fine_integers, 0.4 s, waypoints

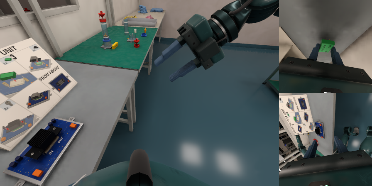R 379 -73 1086, 0 71 -71, -1 -70 -71, 56. L 374 773 841, 53 -3 -85, 28 95 15, 38. Base. Head 0 43. Camera 112 0 1248, 73 0 -68, 0 -100 0
37917,-7333,108604,-23532,129,92,5637,37371,77278,84136,4232,25491,849,3768,0,0,0,-2,7504

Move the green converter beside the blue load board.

37917,-7343,108600,-23533,131,91,5637,31381,76356,88065,4435,25531,640,11,10,-8,2,3,7495
